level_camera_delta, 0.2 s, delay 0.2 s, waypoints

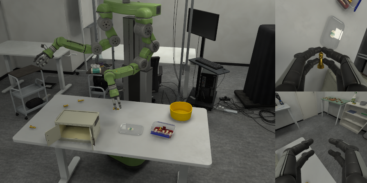R -804 727 1884, -64 54 -55, -65 0 76, 40, tips 18 -28 147, 18 28 146, -18 28 147, -18 -28 146. L -151 994 1638, 24 93 -27, 13 -31 -94, 0, tips 18 8 146, 18 -6 146, -18 -12 147, -18 11 147. Base. Camera 1130, 0 46 89, 100 0 0

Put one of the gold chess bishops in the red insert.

R501500500500500500501t500500500i500500500m500500500r500500500 L547491444475430522500t500498499i500503499m500506498r500493498 B500499500
